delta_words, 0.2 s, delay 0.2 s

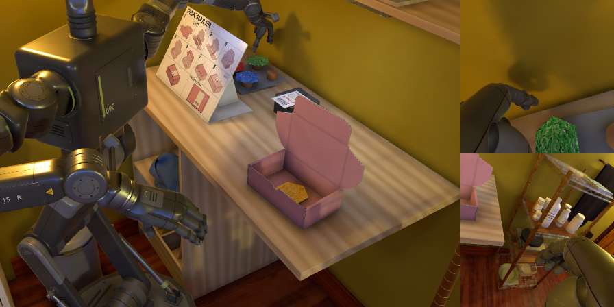R -82 666 673, 17 97 19, 98 -17 -1, 80, tips 15 -1 124, 21 94 126, 4 95 126, -13 95 122, -28 96 107. L 157 772 1832, -7 100 6, -59 1 -80, 96, tips 15 12 123, 23 -103 125, 6 -106 125, -10 -40 66, -21 -39 60. Base. Camera 1797, 2 58 81, 100 -4 0

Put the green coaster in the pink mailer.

R right 0 close 1t500500500m500500500r500501500l500501500 L left 10 down 4 away 27 ccw 6t500500501i500498499r500500500l500500500
